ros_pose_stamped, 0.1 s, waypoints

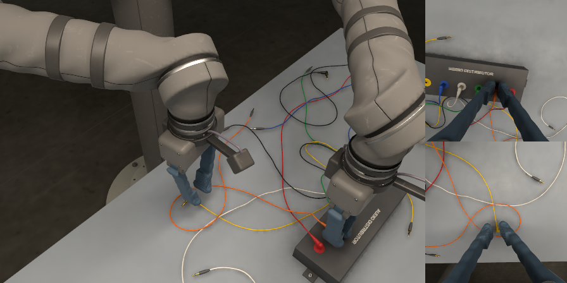R 561 -51 43, 1 1 -100, 56 -83 0, 14. L 714 126 45, 2 -2 -100, 41 -91 3, 6. Camera 923 -160 594, -62 23 -75, 36 93 0
right_pose: {position: {x: 0.5614, y: -0.0508, z: 0.0429}, orientation: {x: -0.957, y: -0.291, z: -0.007, w: 0.002}}
right_gripper: {position: 0.0140}
left_pose: {position: {x: 0.7141, y: 0.1260, z: 0.0452}, orientation: {x: 0.978, y: 0.210, z: 0.010, w: 0.011}}
left_gripper: {position: 0.0059}

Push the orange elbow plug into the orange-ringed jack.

right_pose: {position: {x: 0.5621, y: -0.0507, z: 0.0424}, orientation: {x: -0.956, y: -0.292, z: -0.009, w: 0.008}}
left_pose: {position: {x: 0.7142, y: 0.1258, z: 0.0417}, orientation: {x: 0.977, y: 0.211, z: 0.009, w: 0.009}}
left_gripper: {position: 0.0000}
